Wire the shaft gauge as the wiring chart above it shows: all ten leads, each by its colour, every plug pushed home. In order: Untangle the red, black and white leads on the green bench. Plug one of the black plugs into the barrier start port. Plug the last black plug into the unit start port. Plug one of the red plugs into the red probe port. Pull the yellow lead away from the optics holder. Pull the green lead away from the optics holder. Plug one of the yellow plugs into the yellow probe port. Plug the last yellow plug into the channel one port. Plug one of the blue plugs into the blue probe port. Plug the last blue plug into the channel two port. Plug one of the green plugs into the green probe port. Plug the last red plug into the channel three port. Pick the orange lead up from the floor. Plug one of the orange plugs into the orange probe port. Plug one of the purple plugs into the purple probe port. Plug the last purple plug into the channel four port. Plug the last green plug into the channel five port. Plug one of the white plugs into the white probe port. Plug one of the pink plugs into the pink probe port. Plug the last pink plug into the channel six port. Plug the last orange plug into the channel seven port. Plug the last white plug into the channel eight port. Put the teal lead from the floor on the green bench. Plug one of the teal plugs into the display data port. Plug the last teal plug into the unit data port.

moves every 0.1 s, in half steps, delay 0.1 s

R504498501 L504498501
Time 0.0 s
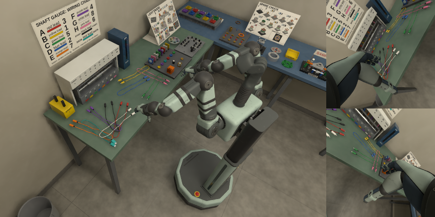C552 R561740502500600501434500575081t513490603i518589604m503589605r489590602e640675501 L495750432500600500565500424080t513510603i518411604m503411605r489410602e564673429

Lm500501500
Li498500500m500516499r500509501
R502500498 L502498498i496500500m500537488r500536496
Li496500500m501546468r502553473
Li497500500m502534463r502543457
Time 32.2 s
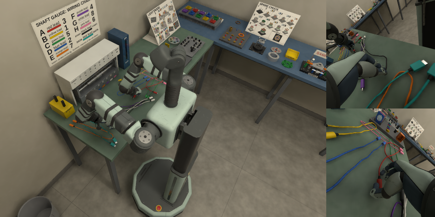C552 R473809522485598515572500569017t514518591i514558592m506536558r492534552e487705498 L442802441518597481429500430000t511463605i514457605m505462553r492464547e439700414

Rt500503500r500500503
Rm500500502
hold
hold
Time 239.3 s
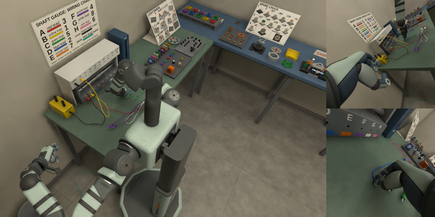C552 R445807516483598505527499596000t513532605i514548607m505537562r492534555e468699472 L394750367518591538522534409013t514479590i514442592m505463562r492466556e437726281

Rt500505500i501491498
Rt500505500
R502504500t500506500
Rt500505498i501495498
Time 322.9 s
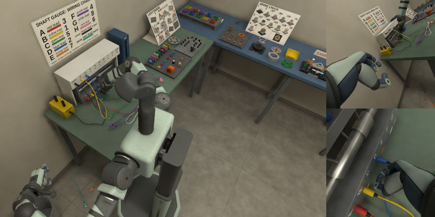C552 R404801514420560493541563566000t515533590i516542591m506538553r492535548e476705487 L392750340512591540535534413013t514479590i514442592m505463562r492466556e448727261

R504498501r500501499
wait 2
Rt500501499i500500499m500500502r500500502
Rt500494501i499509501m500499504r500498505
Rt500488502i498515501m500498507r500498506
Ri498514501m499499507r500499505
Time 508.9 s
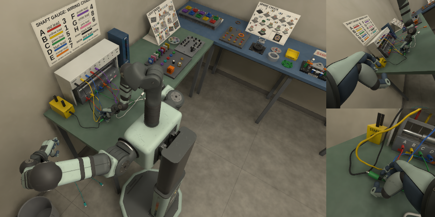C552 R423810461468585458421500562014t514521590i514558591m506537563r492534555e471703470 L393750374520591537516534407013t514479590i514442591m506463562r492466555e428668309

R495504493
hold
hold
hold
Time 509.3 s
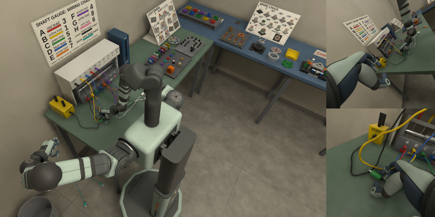C552 R422811460467585458421500562014t514521590i514558591m506537563r492534555e471704469 L393750374520591537515534407013t514479590i514442591m506463562r492466555e428668309

R499498496
R497498493t500504501i500496501
R497498493
R500498498t500504500i500495500
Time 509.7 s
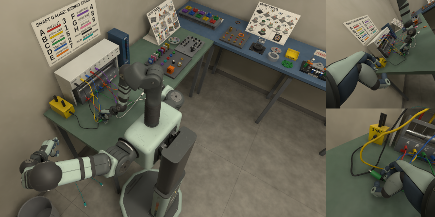C552 R421811459468585458421500562011t514523591i514556592m506537563r492534555e470704468 L393750374520591537516534407013t514479590i514442591m506463562r492466555e428668309

Ri500495500
Rt500502500i500495500
Rt500502500i500495500
R504496501t500502500
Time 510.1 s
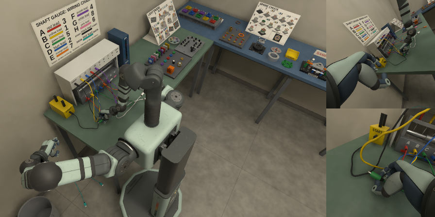C552 R421810459468585458421500562005t514526591i515550592m506537563r492534555e470704468 L393750374520591537516534407013t514479590i514442591m506463562r492466555e428668309

R511490506t500501499i500497499
R520484512t501506497i502493496m500500498r500500498
R532480514t501510495i502489494m500500497
R538482514t501511495i502489494r500500497e509486508
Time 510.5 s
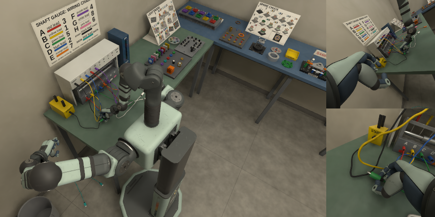C552 R424808461468585458421500562003t514527590i515548591m506537561r492534554e472701470 L393750374520591537516534407013t514479590i514442591m506463562r492466555e428668309

R541482508m500500497
R540484504r500500498
R536486501m500500497r500500498
R531488500r500500498
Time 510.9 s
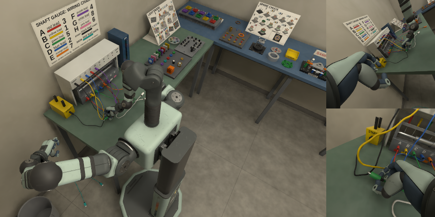C552 R431805462468585458421500562003t514527590i515548591m506537558r492534552e473699471 L393750374520591537515534407013t514479590i514442591m506463562r492466555e428668309

R520492502
Rm500500498r500500498
hold
hold
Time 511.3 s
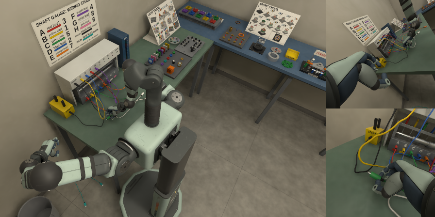C552 R434804462467585458421500562003t514527590i515548592m506537556r492534549e474698472 L393750374520591537515534407013t514479590i514442591m506463562r492466555e428669309

Rm500500498r500501498
hold
R500500500
R493502497
R485506495m500501499r500501500
R477508493
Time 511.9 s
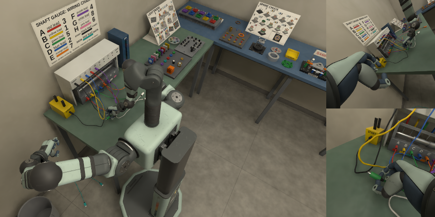C552 R433804462468585458421500562003t514527590i515548592m506537553r492535547e474698472 L393750374520591537516534407013t514479590i514442591m506463562r492466555e428669309

R474510495
R473510493
R473510493
R473510493
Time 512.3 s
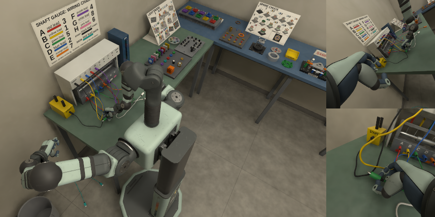C552 R427807460468585458421500562003t514527590i515548592m506538553r492536547e472700469 L393750374520591537516534407013t514479590i514442591m506463562r492466555e428668309

R476510495
R480508496
R486504497
hold
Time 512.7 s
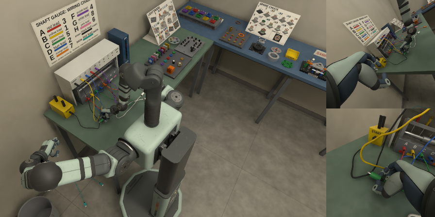C552 R422809459468585458421500562003t514527590i515548592m506538553r492536547e470702468 L393750374520591537516534407013t514479590i514442591m506463562r492466555e428668309

R500500500
hold
hold
Ri502489494
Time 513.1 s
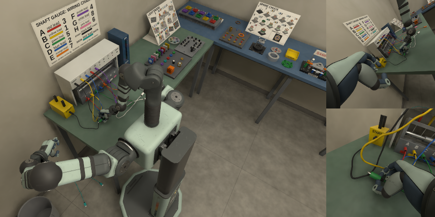C552 R421809459468585458421500562003t514527590i515548592m506538553r492536547e470702468 L393750374520591537515534407013t514479590i514442591m506463562r492466555e428668309

Rt501507497i501493496m500499502r500500501
Rt501500499i500502499m500500505r500499504
Rt500495501i498509500m500498507r500498506
Rt500494500i499510500m499500505r500498506
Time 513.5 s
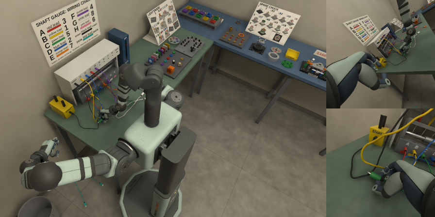C552 R421809459468585458421500562006t514526590i515551591m506537557r492534551e470702468 L393750374520591537515534407013t514479590i514442591m506463562r492466555e428668309

Rt500494500i499508500m499500505r500499505
Rt500498500i499503500m500500503
hold
hold
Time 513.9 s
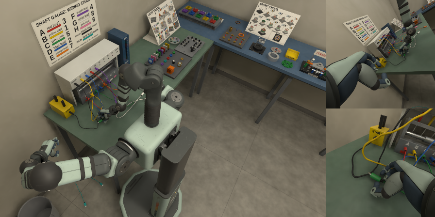C552 R421809459468585458421500562014t514521590i514558591m505537562r492533556e470702468 L393750374520591537516534407013t514479590i514442591m506463562r492466555e428668309

hold
R504498501
R506490503
R509482508
R516476513500500502500
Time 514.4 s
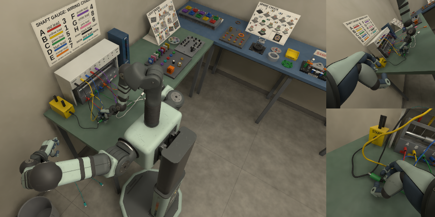C552 R421808459468585458421500562014t514521591i514558591m505537562r492533556e471701468 L393750374520591537516534407013t514479590i514442591m506463562r492466555e428668309

R521472516497502506500
R528474516493506507500
R528478514488508508500
R521488508491506506500
